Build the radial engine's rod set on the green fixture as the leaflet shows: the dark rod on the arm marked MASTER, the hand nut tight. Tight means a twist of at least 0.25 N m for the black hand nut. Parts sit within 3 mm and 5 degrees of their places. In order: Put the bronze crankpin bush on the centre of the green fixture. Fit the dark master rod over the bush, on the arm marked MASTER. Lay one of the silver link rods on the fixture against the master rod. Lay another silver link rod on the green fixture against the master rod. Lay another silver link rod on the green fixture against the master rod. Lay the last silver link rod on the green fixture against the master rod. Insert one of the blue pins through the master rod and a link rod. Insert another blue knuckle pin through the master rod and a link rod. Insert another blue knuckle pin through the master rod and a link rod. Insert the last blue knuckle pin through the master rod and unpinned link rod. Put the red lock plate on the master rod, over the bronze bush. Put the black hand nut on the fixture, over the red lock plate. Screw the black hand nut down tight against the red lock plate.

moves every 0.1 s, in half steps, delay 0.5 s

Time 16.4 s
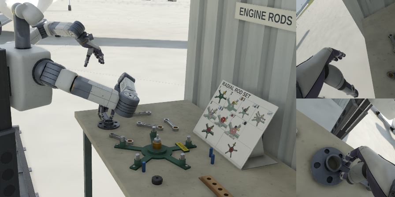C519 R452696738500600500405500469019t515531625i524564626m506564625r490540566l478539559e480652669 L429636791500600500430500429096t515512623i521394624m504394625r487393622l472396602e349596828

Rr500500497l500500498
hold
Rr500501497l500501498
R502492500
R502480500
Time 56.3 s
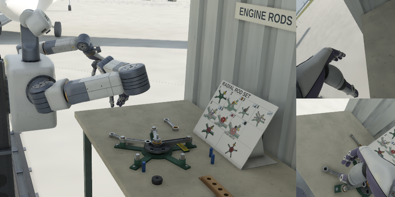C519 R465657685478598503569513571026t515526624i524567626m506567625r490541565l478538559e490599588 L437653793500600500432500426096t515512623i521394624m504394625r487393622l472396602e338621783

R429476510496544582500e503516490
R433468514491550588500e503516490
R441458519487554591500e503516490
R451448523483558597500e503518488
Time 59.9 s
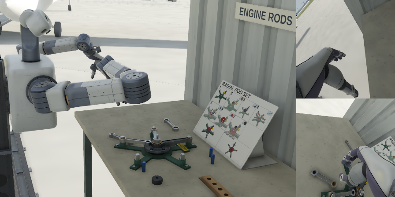C519 R473654685501600502562498578026t515526624i524567626m506567625r490541565l478538559e492607589 L437652793500600500432500426096t515512623i521394624m504394625r487393622l472396602e338621783

R502498504500498498500
R504496508502494494500
R505494514507490490500
R507490520511486489500
R509484526515482487500e498498494
R508476532519478483500e499494490
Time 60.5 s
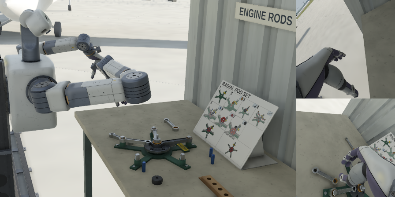C519 R473655684500600500564500576026t515526624i524567626m506567625r490541565l478538559e492607589 L437652793500600500432500426096t515512623i521394624m504394625r487393622l472396602e338621783

R508466538523476477500e496488494
R506456544527472473500e496488492
R504448546530468472500e497492488
R498440546532464468500e497494486
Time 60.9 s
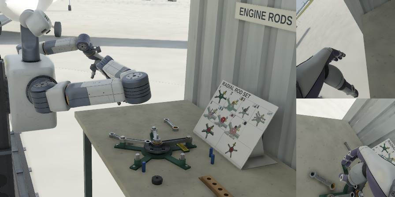C519 R474653688506600505559493581026t515526624i524567626m506567625r490541565l478538559e492607589 L437652793500600500432500426096t515512623i521394624m504394625r487393622l472396602e338621783

R492434546532460464500e497492486
R482430541532456458500e497490482
R472428537533450452500e495490482
R460430528533446446500e493490482
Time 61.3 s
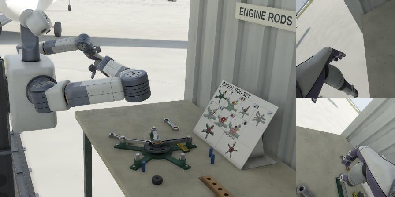C519 R476646696519596522541472587026t515526624i524567626m506567625r490541565l478538559e492605588 L437652793500600500432500426096t515512623i521394624m504394625r487393622l472396602e338621783

R451432519531444442500e493488480
R439440509527440435500e493490480
R430452498524438431500e493492482
R425470488518436425500e495494480
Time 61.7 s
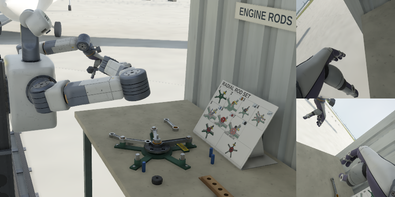C519 R474631707533579551501445584026t515526624i524567626m506567625r490541565l478538559e491603585 L437652793500600500432500426096t515512623i521394624m504394625r487393622l472396602e338621783

R421488474514434423500e493492478
R426504460510434422500e491490474
R435516446511434412500
R453526451518438395500
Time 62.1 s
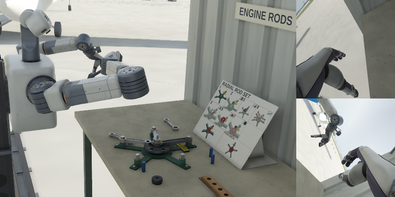C519 R465619710536556575454441566026t515526624i524567626m506567625r490541565l478538559e490600582 L437652793500600500432500426096t515512623i521394624m504394625r487393622l472396602e338621783

R466530468528442381500
R475534487537442378500
R480536495538442380500
R484538493538440382500e503496518
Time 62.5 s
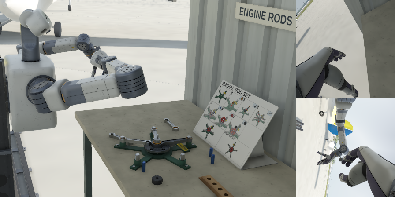C519 R450616705522532592409474531026t515526624i524567626m506567625r490541565l478538559e488599578 L437652793500600500432500426096t515512623i521394624m504394625r487393622l472396602e338621783

R489542489536438384500e501490516
R493546488534436386500e503494518
R499548488532434390500e503494518
R507550486530432393500
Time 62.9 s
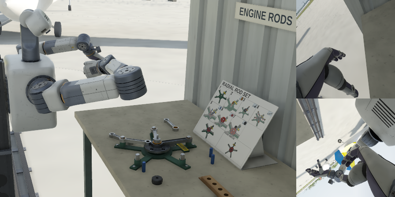C519 R442621700498504600412546496026t515526624i524567626m506567625r490541565l478538559e487599575 L437652793500600500432500426096t515512623i521394624m504394625r487393622l472396602e338621783

R513552485524432397500
R519552485519434401500
R527550483515434405500
R535546484511436408500e503502516
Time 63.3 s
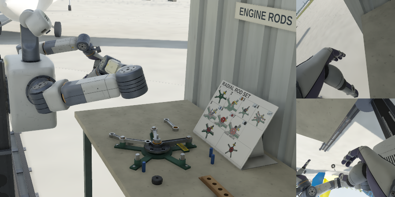C519 R438629697457498590474596489026t515526624i524567626m506567625r490541565l478538559e488599578 L437652793500600500432500426096t515512623i521394624m504394625r487393622l472396602e338621783

R543542486507438412500e503502516
R547538488502440416500e503500516
R551532489498444422500e501496514
R551524489496448428500e501498512
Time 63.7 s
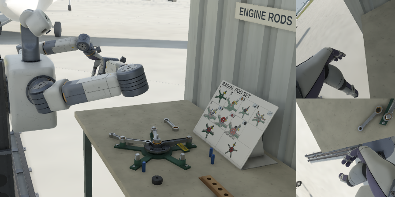C519 R440640693428527564541591508026t515526624i524567626m506567625r490541565l478538559e489598581 L437652793500600500432500426096t515512623i521394624m504394625r487393622l472396602e338621783

R551520489494454434500e501498512
R551516491491458437500e501498514
R550510493491464443500e501500510
R546506494491468449500e502500508
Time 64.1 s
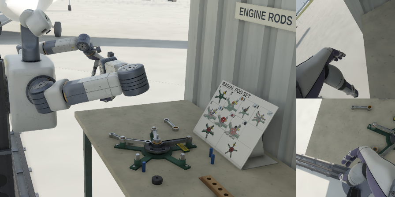C519 R448650689434566536575555537026t515526624i524567626m506567625r490541565l478538559e489599584 L437653793500600500432500426096t515512623i521394624m504394625r487393622l472396602e338621783

R542502494490472455500e502502506
R536500494490476461500e502502506
R532498496492480468500e500500506
R526498497491484474500e500496506
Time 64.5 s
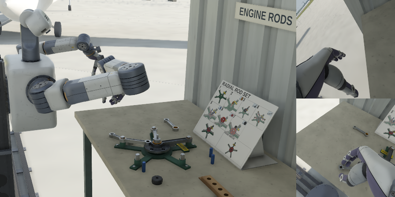C519 R461655686465593514577520561026t515526624i524567626m506567625r490541565l478538559e490598587 L437652793500600500432500426096t515512623i521394624m504394625r487393622l472396602e338621783

R520498499493488480500e500498506
R514498499495492486500e500498504
R508498498498496492500e500500502
hold
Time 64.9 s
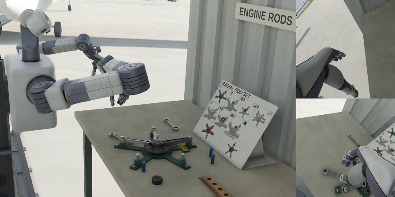C519 R468655685487599505570506571026t515526624i524567626m506567625r490541565l478538559e490599588 L437652793500600500432500426096t515512623i521394624m504394625r487393622l472396602e338621783

R500500500
hold
hold
R500526500t500499500i500501500m500501500
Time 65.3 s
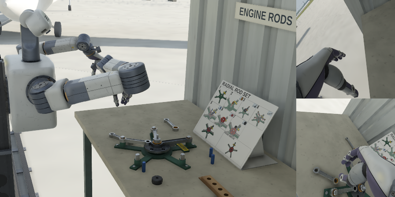C519 R473655685499600500564501577026t515526624i524567626m506567625r490541565l478538559e490598589 L437652793500600500432500426096t515512623i521394624m504394625r487393622l472396602e338621783

R500554500
R498588500
R500604500
R500614500
R500612502
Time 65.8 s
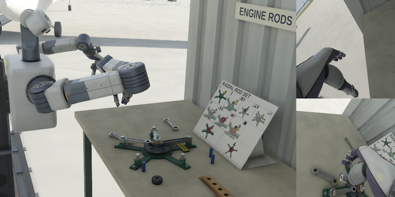C519 R473655684500600500564500577026t515526624i524567626m506567625r490541565l478538559e490598589 L437652793500600500432500426096t515512623i521394624m504394625r487393622l472396602e338621783

R498598500
R498574500
R500542500
R500516500
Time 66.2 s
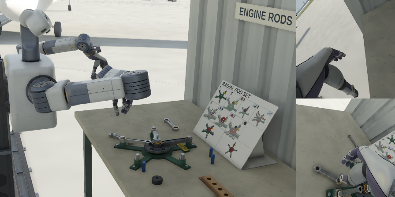C519 R473669685500600500564500577028t514525624i524568626m506568625r490541565l478538559e492607591 L437652793500600500432500426096t515512623i521394624m504394625r487393622l472396602e338621783

hold
hold
R502518498500502500500
R502536496
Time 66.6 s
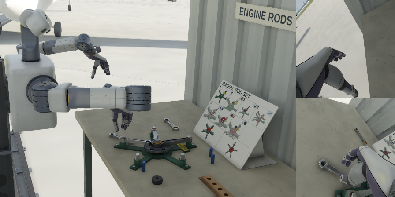C519 R473688685500600500564500577028t514525624i524568626m506568625r490541565l478538559e494619593 L437652793500600500432500426096t515512623i521394624m504394625r487393622l472396602e338621783

R502546496e500524504
R500540498t501505500i500494500m500495500
R500526500
R500514502t500505500i500494500m500495500
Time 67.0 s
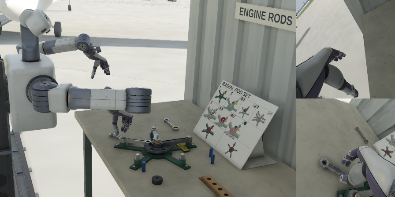C519 R473690685500600500564500577028t514525624i524568626m506568625r490541565l478538559e494621593 L437652793500600500432500426096t515512623i521394624m504394625r487393622l472396602e338621783

Rt500504500i500494500m500495500
Rt500504500i500494500m500495500
Rt500504500i500499500m500495500
Rt500499500m500497500
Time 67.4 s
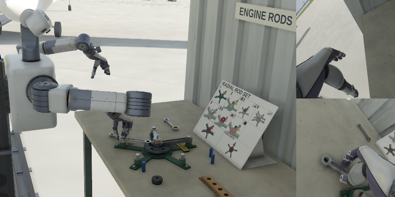C519 R473697684500600500565500576027t515526624i524567626m506568625r490541565l478538559e494624594 L437652793500600500432500426096t515512623i521394624m504394625r487393622l472396602e338621783

Rt501507498i499495498m500498499
Rt501514495i499491497m499495497r500500497l501501498
Rt502519494i498489497m499493496
Rl501501497
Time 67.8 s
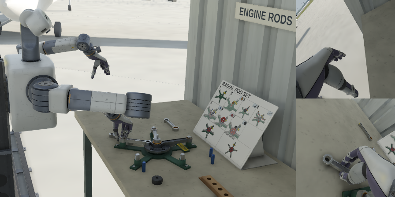C519 R473699684500600500565500576014t515531625i524560626m506560626r490541565l478538559e494626594 L437652793500600500432500426096t515512623i521394624m504394625r487393622l472396602e338621783

Rm500493497r500500497l501500497
R500486500
R500460500r500500497l500500498
R500430498r500500497l500500498
R502406498
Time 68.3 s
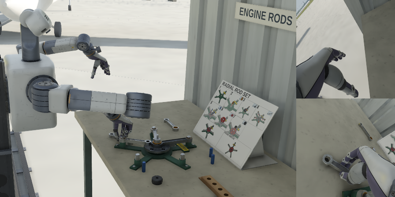C519 R473699684500600500565500576012t515533624i524559626m506559625r490541563l479539558e494626594 L437652793500600500432500426096t515512623i521394624m504394625r487393622l472396602e338621783

R513398487r500501497l500501498
R534400472500502500500
R557422453500506500500
R577452438500508500500
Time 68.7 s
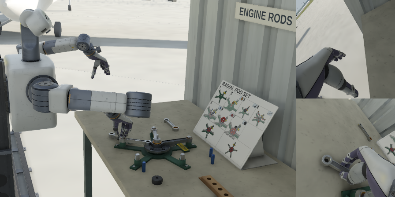C519 R473696684500600500565500576011t515533624i523559626m506559625r490541560l479539555e494624594 L437653793500600500432500426096t515512623i521394624m504394625r487393622l472396602e338621783

R590478429500508500500r499501499l500501499
R594492425500506500500e469502402
R594498425500506500500e467504412
R594500425500508500500e466506424
